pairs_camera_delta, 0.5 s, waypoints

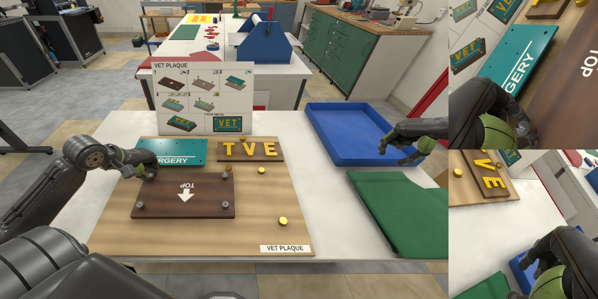R 454 17 492, 0 71 70, -57 -58 58, 17, tips 15 24 124, 16 70 126, 6 43 74, -10 40 66, -21 39 60. L -242 88 602, 0 72 70, -50 60 -62, 4, tips 17 -34 125, 16 -62 125, 7 -45 63, -10 -43 56, -22 -42 51. Base. Camera 531, 0 -71 -70

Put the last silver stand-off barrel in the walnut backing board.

R: position x=+0 y=+0 z=+0 grip=+1 thumb thumb_x=+0 thumb_y=+0 thumb_z=+0 index index_x=+0 index_y=+0 index_z=+0 middle middle_x=+0 middle_y=+0 middle_z=+0 ring ring_x=+0 ring_y=+0 ring_z=+0 little little_x=+0 little_y=+0 little_z=+0 | L: position x=+0 y=+0 z=+0 grip=+5 thumb thumb_x=+0 thumb_y=+5 thumb_z=+0 index index_x=+0 index_y=-4 index_z=+0 middle middle_x=+0 middle_y=+0 middle_z=+0 ring ring_x=+0 ring_y=+1 ring_z=+0 little little_x=+1 little_y=+0 little_z=+0 | base forward=+0 left=+0 turn_left=+0.0
